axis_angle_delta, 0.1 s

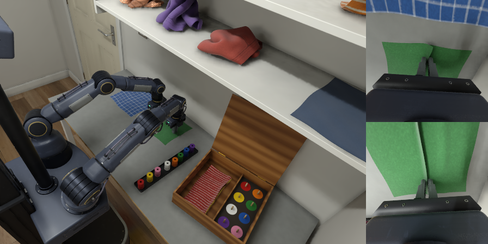R 659 -71 813, 0 0 -100, 100 -1 0, 7. L 660 97 813, 0 0 -100, 100 0 0, 6. Base. Camera -26 -728 1835, 53 47 -70, 73 -68 10

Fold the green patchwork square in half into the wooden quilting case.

right position: -0.1 0.0 -0.4; rotation: 0.00 0.99 0.11 0.2; gripper: 0.4
left position: 0.0 0.0 -0.4; rotation: -0.66 0.74 0.10 0.1; gripper: 0.3
base: 0.0 0.0 0.0
